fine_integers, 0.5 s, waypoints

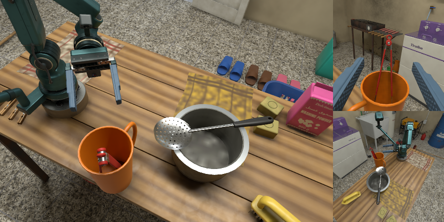R 255 -105 264, 64 -76 -10, -76 -64 0, 80. Camera 492 -322 639, -20 56 -80, 90 42 7
25505,-10454,26410,18045,-8404,16263,8000

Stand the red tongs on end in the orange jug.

done
